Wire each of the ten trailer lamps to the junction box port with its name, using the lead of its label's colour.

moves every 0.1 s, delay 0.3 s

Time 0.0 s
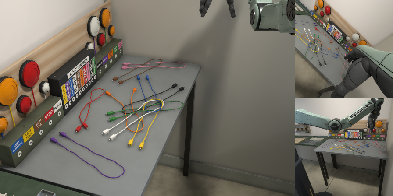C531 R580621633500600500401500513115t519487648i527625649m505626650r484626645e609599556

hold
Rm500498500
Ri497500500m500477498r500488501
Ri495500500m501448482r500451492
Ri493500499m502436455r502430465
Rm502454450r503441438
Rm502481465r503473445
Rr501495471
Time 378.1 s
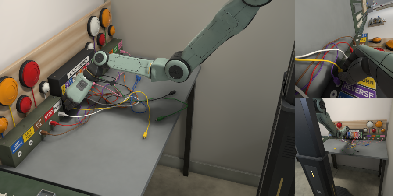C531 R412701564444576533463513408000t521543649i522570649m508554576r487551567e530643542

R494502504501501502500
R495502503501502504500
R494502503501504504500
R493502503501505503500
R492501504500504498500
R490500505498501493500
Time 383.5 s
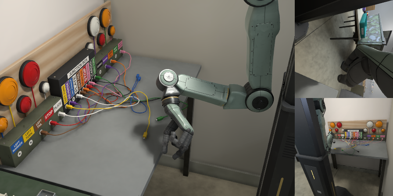C531 R521696477458571444586511451010t520535649i521577651m508552589r487548580e601661518

R521505482499490499500
R528507481500487498500
R533508480501485497500
R528506485500488498500
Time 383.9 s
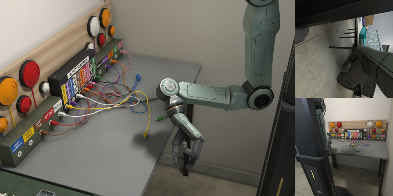C531 R531698467472572436595510469010t520535649i521577651m508552589r487548580e601661521

R519504491500492498500
R509502496500496499500
hold
hold
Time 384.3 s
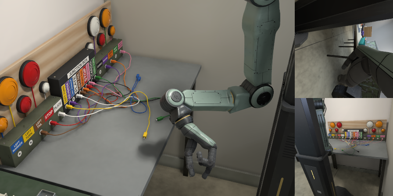C531 R544701458486573433599508487010t520535649i521577651m508552589r487548580e602661525

R500499500
R500495500e499495500
R500487500e499487500
R500480500e499481500
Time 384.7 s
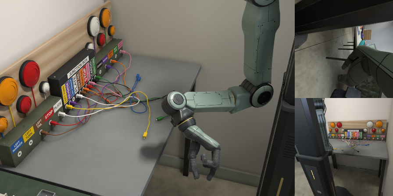C531 R546702457489573433599507491010t520535649i521577651m508552589r487548580e602661525

R500475500e499479500
R500475500e499479500
R500478500e499479500
R500482500e500479500
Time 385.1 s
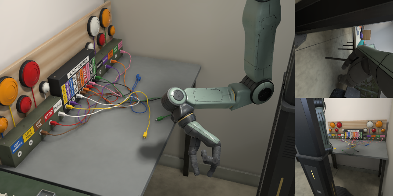C531 R546696457489573433599507491010t520535649i521577651m508552589r487548580e602656525

R500488500e500481500
hold
hold
hold
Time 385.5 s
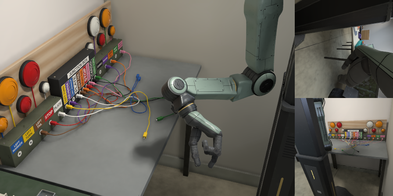C531 R546686457489573433599507491010t520535649i521577651m508552589r487548580e601647525

hold
hold
B500500499
B503500493
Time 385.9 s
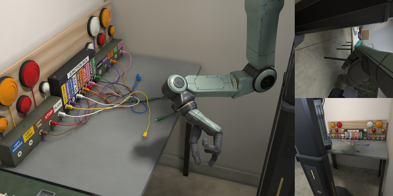C531 R546685457489573433599507491010t520535649i521577651m508552589r487548580e602644525

B507500483
B511500473
R498500501 B515500465
B518499457
R499500501 B521499449
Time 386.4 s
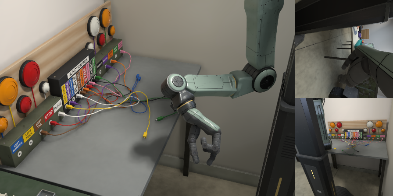C531 R544685459487573433599507489010t520535649i521577651m508552589r487548580e601644526

B523499444
B525499441
B526498438
B527498436
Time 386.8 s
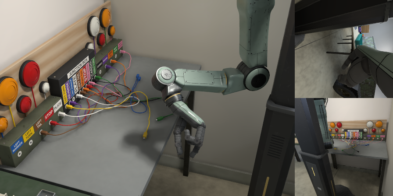C531 R530685470479573435597507476010t520535649i521577651m508552589r487548580e595644529

B526498437
B526498439
B525498442
B523499447
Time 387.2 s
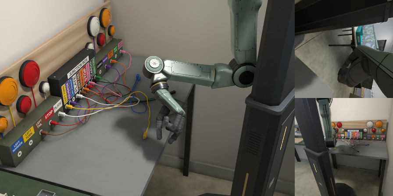C531 R513685490467573440591507458010t520535649i521577651m508552589r487548580e588644535

B520499454
B517499459
B514499466
B510499476
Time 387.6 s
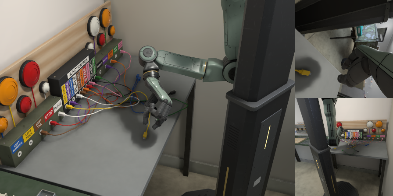C531 R501685511457573447582507443010t520535649i521577651m508552589r487548580e583644542

B506499486
hold
hold
R500501499 B500500500
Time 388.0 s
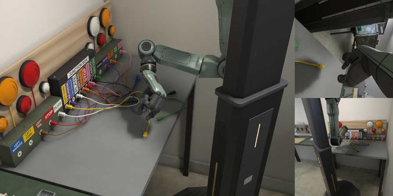C531 R495685525452573452575507434010t520535649i521577651m508552589r487548580e580644547

R500506501500499499500
R500513503500497497500
R501520504500496496500
R501525504500496496500
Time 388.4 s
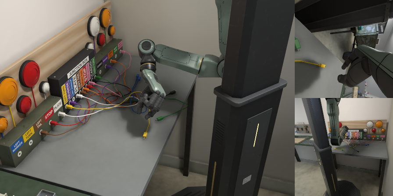C531 R495685525451573452575507434010t520535649i521577651m508552589r487548580e580644547

R501523503500497497500
R501516502501498498500
R501508501
hold
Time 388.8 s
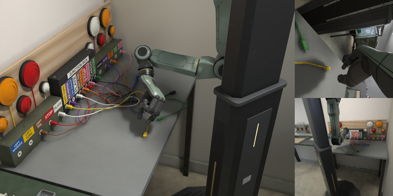C531 R496694527457575449578503438010t520535649i521577651m508552589r487548580e576645548

hold
R500500500
R500501500500499500500
R500505499500498499500
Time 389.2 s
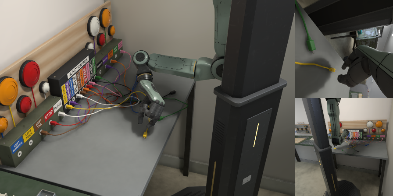C531 R496698527460576449579502439010t520535649i521577651m508552589r487548580e575645549

R501510498500497499500
R501516498500495499500
R501519497500495499500
R500517498500497499500
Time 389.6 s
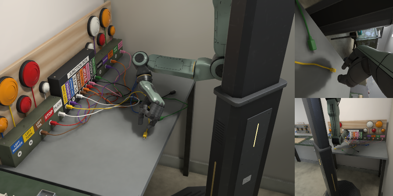C531 R496700527461576448581501441010t520535649i521577651m508552589r487548580e574645549

R500513500
R500509500
R500505500
R500502500
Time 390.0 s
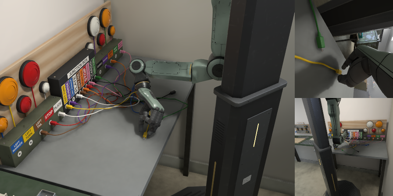C531 R496707526465577446584500446010t520535649i521577651m508552589r487548580e571645550

hold
Rt499502500i500496500
Rt500505500i501493500
Rt500505500i501493500
Rt500505500i501493500
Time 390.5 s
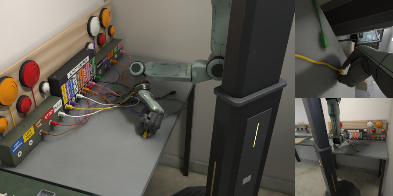C531 R496709526465577446584500445010t520535649i521577651m508552589r487548580e570646550

Rt500503499i500495498
Rt501509497i502489496m500500498r500500498
R500501500t502516495i503484494m500500496r500500496
Rt502518494i503482494
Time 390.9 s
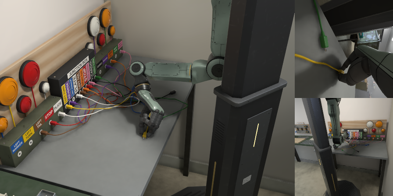C531 R497709526465577446584500445004t520539649i522572651m508552589r487548580e570646550

Rm500500496r500500496
Rm500500496r500500497
Rt501516495i503482493m500500496r500500497
R500501500m500500496r500501497
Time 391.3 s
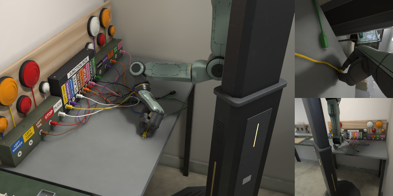C531 R497709526465577446584500445001t520541648i522570650m508553586r487548576e570645550

hold
R500497500m500500496r500501497
R500493500
R500488500m500501497r500501497
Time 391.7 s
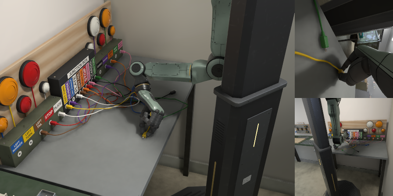C531 R497709526465577446584500445000t520542648i522569650m508553581r487549572e570645550

R500484500
R500486500
R500491500500500501500m500500499r500502499
R500496500
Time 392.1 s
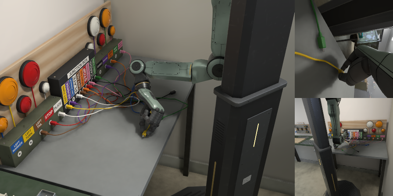C531 R497706526465577446584500445001t520542648i522569650m508553577r487550569e571645550

hold
hold
R494498498500502500500
R488495496500505500500
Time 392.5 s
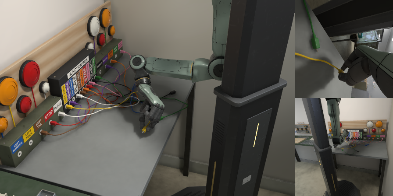C531 R497702526464577447584501445001t520542648i522569650m508554576r487552567e572645550

R478492493500508500500
R468489491500512500500
R460489488500515500500
R455490486499517500500
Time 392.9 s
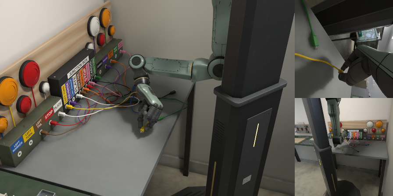C531 R494701525463577448582501442001t520542648i522569650m508554576r487552567e571645550

R453493486499518501500
R452496486500518501500
R452498485500518501500
R451499485499519501500
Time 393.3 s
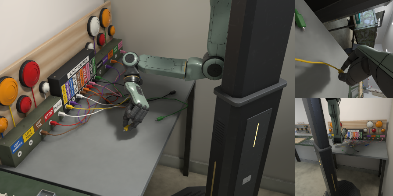C531 R477697521453577457568500426001t520542648i522569650m508554576r487552567e564646552

R451500485499519501500
R452500485500519501500
R452499485500519501500
R451499485500519501500
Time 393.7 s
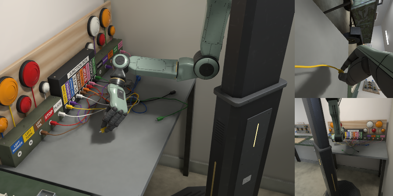C531 R455696516443577471545500411001t520542648i522569650m508554576r487552567e556645553

R451500485500518501500
R451500485499518501500
R453500485500519501500
R455500484500519501500
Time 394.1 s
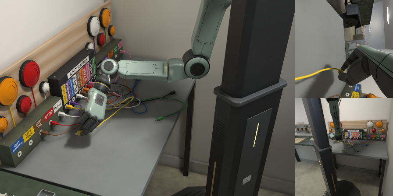C531 R433696511437577489518500402001t520542648i522569650m508554576r487552567e545644551

R458502484500517501500
R462504486500515501500
R469507489500512501500
R476509494500508501500
